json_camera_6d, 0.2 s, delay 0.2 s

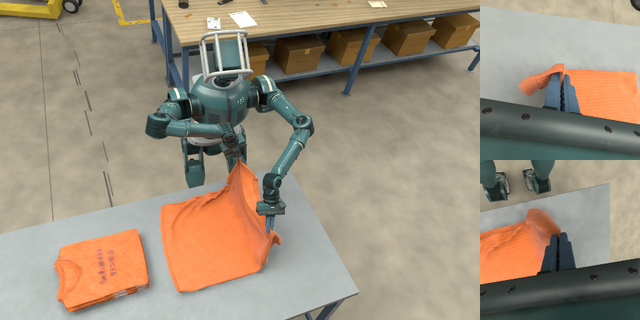R -10 -26 1775, 22 44 87, 89 -45 0, 2. L 121 289 1568, -4 98 21, -98 1 -21, 3. Base. Camera 2407, 9 -64 -76
{"right": {"position": [-0.010, -0.026, 1.775], "rotation": [-0.391, -0.776, 0.495, 0.894, -0.447, 0.005], "gripper": 0.002}, "left": {"position": [0.121, 0.289, 1.568], "rotation": [0.209, 0.218, -0.953, -0.977, 0.006, -0.213], "gripper": 0.003}, "base": [0.000, 0.000, 0.000]}

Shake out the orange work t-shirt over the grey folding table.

{"right": {"position": [0.022, -0.012, 1.811], "rotation": [-0.392, -0.769, 0.505, 0.893, -0.451, 0.007], "gripper": 0.000}, "left": {"position": [0.151, 0.302, 1.601], "rotation": [0.198, 0.237, -0.951, -0.980, 0.043, -0.194], "gripper": 0.000}, "base": [0.000, 0.000, 0.000]}
